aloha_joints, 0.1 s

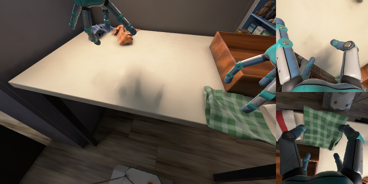R joints 52 50 -60 118 69 -94 20, 370 -200 82, 0 0 -100, 59 81 -1, 104, tips 0 -59 123, 59 0 123, 0 59 123, -59 0 123. L joints 65 53 -64 109 -108 87 68, 460 206 138, 15 -1 -99, 99 1 15, 60, tips 0 37 123, 97 0 108, 0 -37 124, -96 0 109. Torso joints 526. Base. Head 14 49. Camera 152 19 267, 64 16 -75, 25 -97 0
[1.135, 0.918, -1.112, 1.898, -1.878, 1.516, 1.189, 0.48, 0.000, 0.037, 0.123, 0.097, 0.000, 0.108, 0.000, -0.037, 0.124, -0.096, 0.000, 0.109, 0.900, 0.868, -1.044, 2.067, 1.202, -1.635, 0.341, 0.82, 0.000, -0.059, 0.123, 0.059, 0.000, 0.123, 0.000, 0.059, 0.123, -0.059, 0.000, 0.123, 0.526, 0.000, 0.000, 0.000, 0.249, 0.851]

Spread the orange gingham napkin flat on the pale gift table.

[1.152, 0.901, -1.112, 1.885, -1.862, 1.536, 1.193, 0.48, 0.000, 0.037, 0.123, 0.097, 0.000, 0.108, 0.000, -0.037, 0.123, -0.096, 0.000, 0.109, 0.953, 0.871, -1.028, 2.083, 1.267, -1.671, 0.257, 0.82, 0.000, -0.059, 0.123, 0.058, 0.000, 0.124, 0.000, 0.059, 0.123, -0.059, 0.000, 0.122, 0.526, 0.000, 0.000, -0.001, 0.249, 0.851]
